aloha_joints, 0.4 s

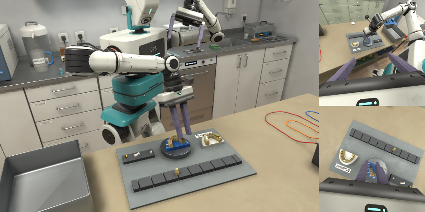R joints 122 53 -120 122 -97 77 91, 462 -261 93, 33 -14 -93, -39 -92 0, 28. L joints 90 44 -29 132 -64 89 49, 280 57 347, 20 -71 -68, -79 -53 31, 128. Torso joints 354. Camera 812 -907 594, -51 72 -46, 83 56 -4
[1.565, 0.772, -0.505, 2.300, -1.113, 1.548, 0.863, 1.00, 2.124, 0.924, -2.092, 2.133, -1.699, 1.337, 1.583, 0.22, 0.354]

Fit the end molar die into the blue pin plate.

[1.565, 0.772, -0.505, 2.299, -1.112, 1.548, 0.863, 1.00, 2.137, 1.033, -2.072, 2.066, -1.624, 1.312, 1.175, 0.22, 0.354]
